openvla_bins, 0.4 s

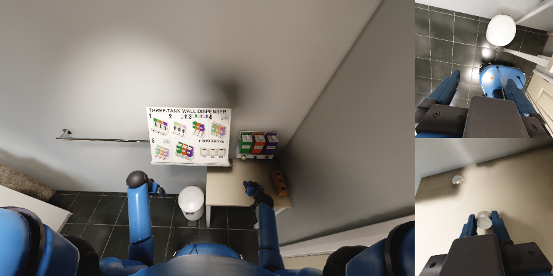R 268 302 917, -11 -10 99, 99 3 12, 33. L -289 305 750, 1 60 80, 100 2 -2, 94. Base. Camera 926, 0 -68 -74

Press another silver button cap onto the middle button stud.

142 94 131 187 125 131 0 128 128 128 128 128 128 255 128 128 128
